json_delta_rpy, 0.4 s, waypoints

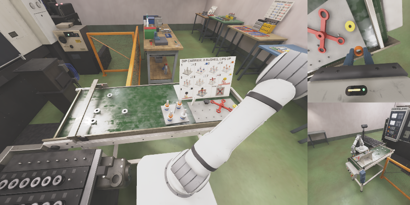R 359 -508 79, -1 0 -100, -33 -94 0, 26. Base. Head -6 48. Camera 2 143 597, 67 -7 -74, -10 -100 0

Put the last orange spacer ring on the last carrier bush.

{"arm": {"position": {"x": 3.3, "y": 144.4, "z": 20.9}, "rotation": {"roll": -0.3, "pitch": 0.0, "yaw": 0.5}, "grip": 0.00}}
